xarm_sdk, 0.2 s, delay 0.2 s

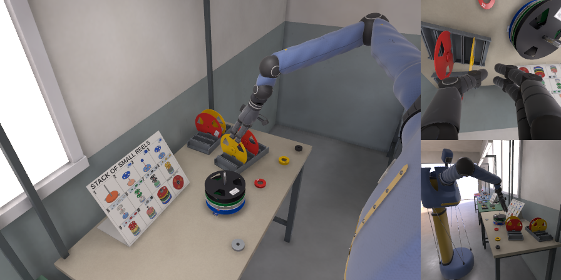R 724 -407 242, 37 7 -93, 6 99 10, 12, tips 0 -18 177, 15 17 178, -15 16 178. Base. Camera 208 611 1040, 45 -68 -58, -85 -52 -4
arm.set_servo_cartesian([724.2, -407.4, 242.2, 174.0, 21.1, 174.6])
arm.set_gripper_position(65)
arm.move_thumb(0.0, -18.0, 176.7)
arm.move_index(15.2, 16.6, 177.9)
arm.move_middle(-15.2, 15.9, 177.6)
base.move(0.0, 0.0, 0.0)

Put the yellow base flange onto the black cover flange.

arm.set_servo_cartesian([731.6, -458.7, 246.1, 176.6, 20.0, 166.4])
arm.set_gripper_position(69)
arm.move_thumb(0.0, -18.3, 176.8)
arm.move_index(15.2, 17.0, 178.0)
arm.move_middle(-15.2, 16.2, 177.8)
